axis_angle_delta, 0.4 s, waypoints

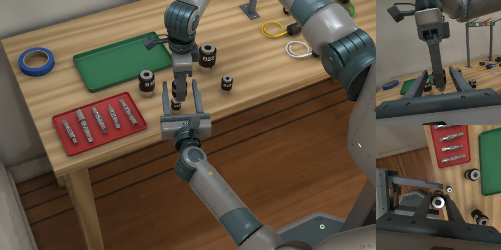R 410 -483 153, 0 0 -100, -35 -94 0, 42. L 413 -478 176, -34 -94 2, -94 34 0, 70. Camera 870 407 1242, -30 -55 -78, -89 45 3

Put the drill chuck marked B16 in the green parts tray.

right position: -1.2 -5.5 0.7; rotation: 0.00 -0.03 -1.00 5.3; gripper: 3.3
left position: 1.2 3.2 -0.1; rotation: 0.89 0.40 0.22 0.1
